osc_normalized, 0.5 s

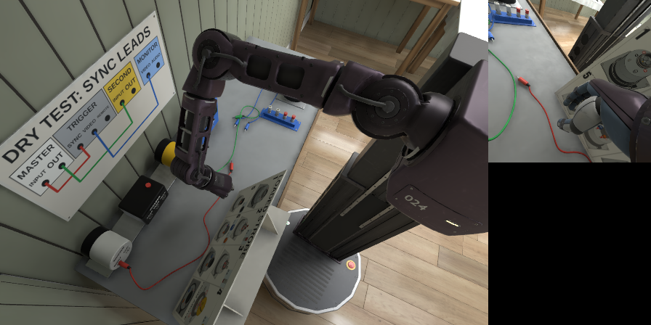R 192 -427 898, 1 -23 -97, -58 79 -19, 24, tips 13 21 105, 20 58 106, 5 58 105, -8 34 55, -18 33 50. Base. Camera 439 -199 1644, -43 -25 -87, -57 82 5

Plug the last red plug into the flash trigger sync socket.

[-0.010, -0.001, 0.002, 0.000, -0.004, 0.000, 0.40, 0.000, 0.000, 0.000, 0.000, 0.000, 0.000, 0.000, 0.000, 0.000, 0.000, 0.000, 0.000, 0.000, 0.000, 0.000, -0.627, -0.087, 0.000]
